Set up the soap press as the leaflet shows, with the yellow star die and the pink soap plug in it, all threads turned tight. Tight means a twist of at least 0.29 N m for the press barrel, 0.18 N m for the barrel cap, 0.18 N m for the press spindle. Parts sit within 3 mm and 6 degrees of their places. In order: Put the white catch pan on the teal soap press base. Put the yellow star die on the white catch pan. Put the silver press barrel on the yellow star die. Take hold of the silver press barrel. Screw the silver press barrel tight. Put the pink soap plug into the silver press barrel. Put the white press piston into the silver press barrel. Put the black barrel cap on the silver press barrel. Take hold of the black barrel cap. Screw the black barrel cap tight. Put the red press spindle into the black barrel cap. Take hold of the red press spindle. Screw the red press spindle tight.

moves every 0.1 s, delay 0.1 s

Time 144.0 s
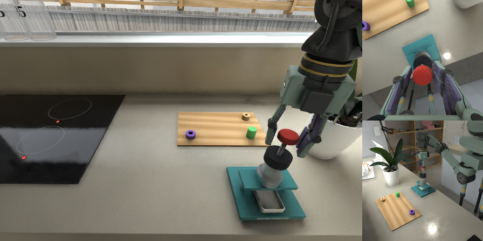C537 R558566316500600501596500470049e589544240 E516537

R500500500500445500500e499499500
R500500500500445500500e499498499
R500500500500445500500e500501501
R500500500500445500500e500499500
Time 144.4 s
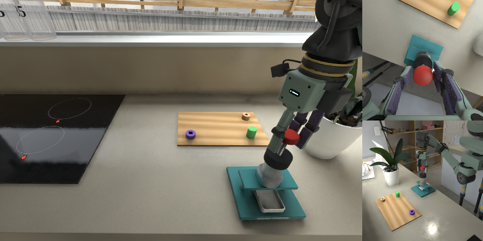C537 R558565316500600500588500548049e589544240 E516537

R500500500500445500500e500500501
R500500500500446500500e499498500
R500500500500446500500e499499500
R500500500500446500500e500499501
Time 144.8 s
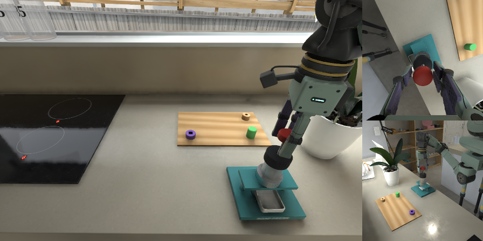C537 R558565316499600500527500596049e589544241 E516537

R500500500500446500500e500500501
R500500500500446500500e500500501
R500500500500446500500e499499500
R500500500500445500500e500499500
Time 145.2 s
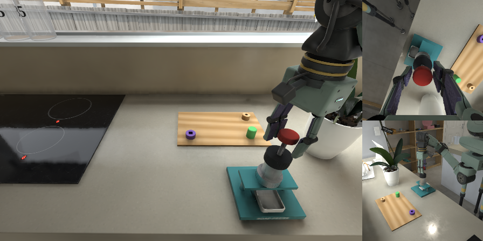C537 R558565316499600500450500587049e589544241 E516537

R500500500500445500500e499498499
R500500500500445500500e502504504
R500500500500446500500e505511509
R500500500500450500500e504509507
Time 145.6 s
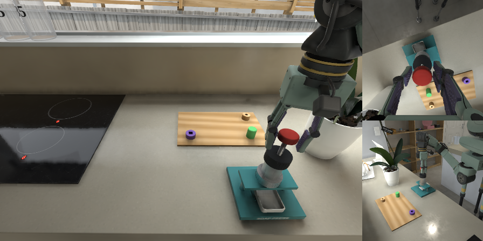C537 R558565316500600500403500524049e589544241 E516537

R500500500500468500500
R500500500500488499500
R500500500
R500500500500500500460
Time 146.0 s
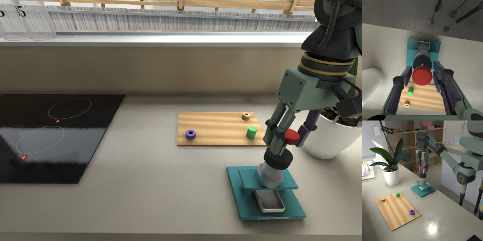C537 R558565316500600500401500486049e591547244 E516537

R500500500500500500460
R500500500500500500460
R500500500500500500460
R500500500500500500462
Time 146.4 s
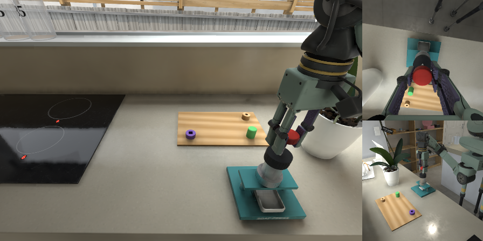C537 R558565316500600500401500486036e591547244 E516537

R499500500
hold
hold
R499500500500523500500
R499500500500546500500e493485489
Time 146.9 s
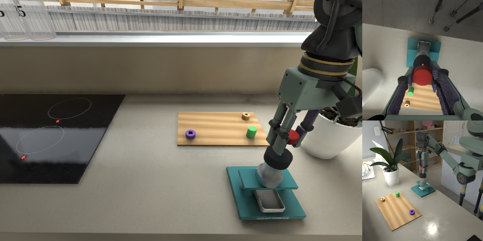C537 R558565316500600500401500486035e591547244 E516537

R499500500500557500500e496490492
R499500500500556500500e500499498
R499500500500556500500e500501500
R499500500500556500500e500501499
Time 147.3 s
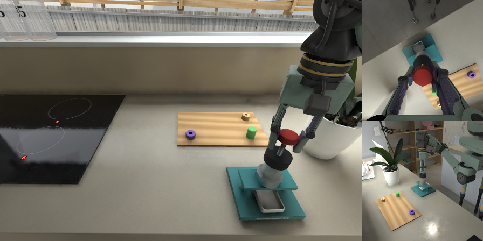C537 R558566316500600499417500555035e589544241 E516537

R499501500500557500500e501501499
R499501500500557500500e501501499
R500501500500555500500e500501499
R500501500500555500500e501502499
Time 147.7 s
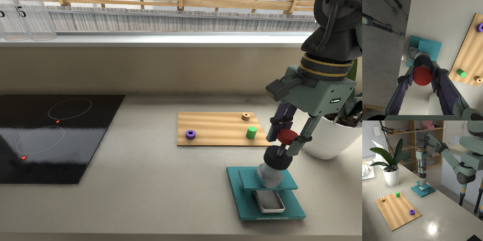C537 R558566316499600500485500599035e589544241 E516537

R500501500500556500500e501501499
R500501500500557500500e500500499
R500501500500557499500e500501500
R500501499500555499500e500501500
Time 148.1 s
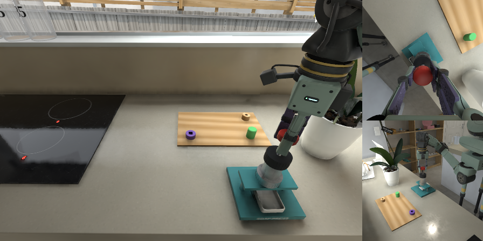C537 R558566316499600500562500578035e589544240 E516537

R500501499500556500500e500500499
R500501499500555500500e501501499
R499501499500556499500e500500500
R499501499500556499500e500500499
